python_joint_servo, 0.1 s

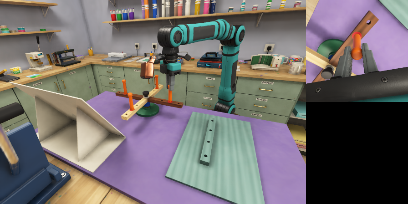R joints 17 6 85 1 89 14, 693 -192 167, 0 1 -100, 51 86 1, 19. Camera 1284 119 440, -72 -51 -47, -56 83 -5
arm.servo_j([0.298, 0.108, 1.477, 0.009, 1.554, 0.238])
arm.gripper.move(0.019)

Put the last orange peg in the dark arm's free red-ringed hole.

arm.servo_j([0.299, 0.107, 1.490, 0.009, 1.542, 0.238])
arm.gripper.move(0.009)
